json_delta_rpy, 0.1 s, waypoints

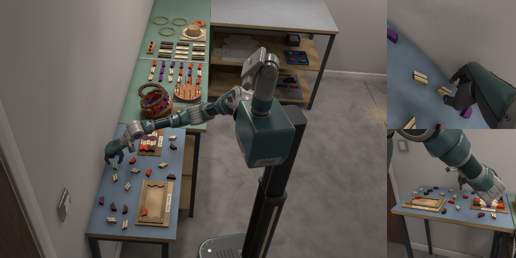R 620 -291 42, 4 -1 -100, 100 -6 4, 18, tips 15 23 124, 15 70 126, 7 43 74, -10 40 66, -22 39 60. Base. Camera 570 1023 1433, -18 -72 -67, -98 20 5

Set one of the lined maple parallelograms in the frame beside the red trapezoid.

{"arm": {"position": {"x": -1.7, "y": 0.3, "z": -17.9}, "rotation": {"roll": 0.0, "pitch": 0.0, "yaw": -0.1}, "grip": 0.11, "thumb": {"thumb_x": 0.0, "thumb_y": 4.0, "thumb_z": 0.0}, "index": {"index_x": 0.0, "index_y": -7.0, "index_z": -1.0}, "middle": {"middle_x": 0.0, "middle_y": 0.1, "middle_z": 0.2}, "ring": {"ring_x": -0.1, "ring_y": 1.0, "ring_z": -0.7}, "little": {"little_x": 0.2, "little_y": 0.2, "little_z": -0.8}}, "base": {"forward": -0.5, "left": 0.9, "turn_left": 0.0}}
